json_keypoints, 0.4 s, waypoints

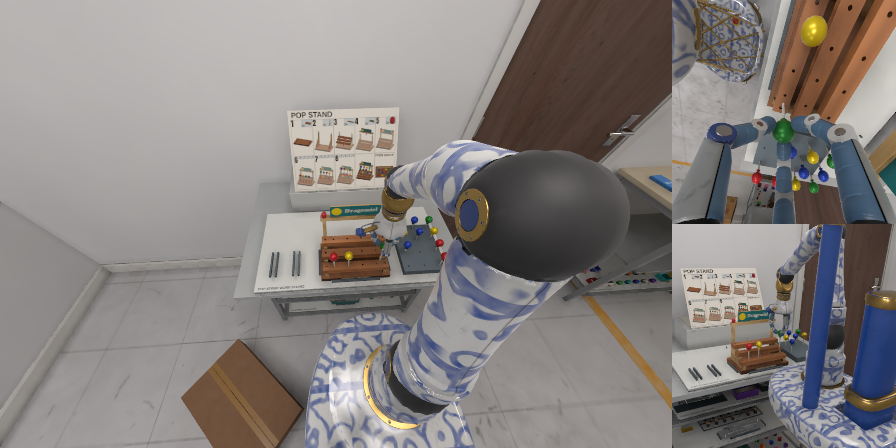R 395 -28 173, 3 -2 -100, 98 -21 3, 22, tips 0 -19 146, 16 9 146, -17 10 146. Base. Camera 17 146 738, 64 -4 -77, -7 -100 0
{"arm": {"points": [391.7, -25.7, 292.9, 374.3, -23.7, 172.3, 415.7, -32.6, 173.6], "thumb": [0.0, -19.1, 145.7], "index": [16.1, 8.8, 145.8], "middle": [-17.4, 10.0, 145.8]}, "base": [0.0, 0.0, 0.000]}

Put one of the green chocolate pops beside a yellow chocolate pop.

{"arm": {"points": [392.9, 30.0, 278.7, 382.9, 31.5, 158.3, 409.3, 24.5, 159.1], "thumb": [0.0, -9.8, 141.2], "index": [4.3, 2.2, 140.0], "middle": [-5.3, 2.7, 139.3]}, "base": [0.1, 0.0, 0.000]}
